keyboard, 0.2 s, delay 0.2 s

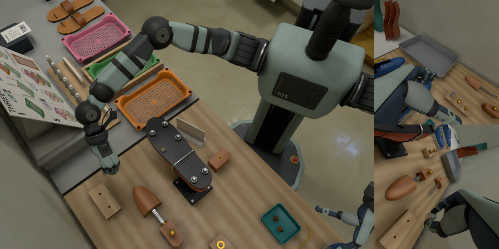R -240 909 334, -23 95 -20, 65 0 -76, 6, tips 13 26 104, 13 52 104, 6 37 54, -8 35 48. L 313 738 122, -78 61 11, -13 -33 93, 81, tips 13 10 103, 18 -89 104, 3 -89 105, -11 -90 102. Base. Camera 1093, 0 88 48, 100 0 0

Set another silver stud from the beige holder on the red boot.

R> d22 r16 w9 i5 q16 j2 x6
